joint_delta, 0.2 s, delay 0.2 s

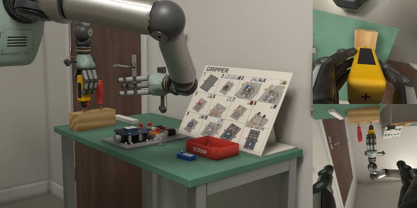R joints 75 61 -111 98 10 48 -26, 515 -110 217, 5 99 -10, -100 5 0, 126, tips 0 -76 145, 23 103 129, 0 74 147, -23 103 129. L joints 115 41 -127 113 -65 9 72, 486 241 166, -1 1 -100, -8 100 1, 36, tips 0 28 145, 23 -25 147, 0 -26 146, -23 -22 146. Torso joints 779. Base. Camera -473 -1365 414, 63 76 -17, 77 -64 0

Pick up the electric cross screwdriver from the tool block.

R499500499500501500499500t500500500i500500500m500500500r500500500 L548505512513471542505485t500472489i500516495m500516495r500514495 T501 B500500500
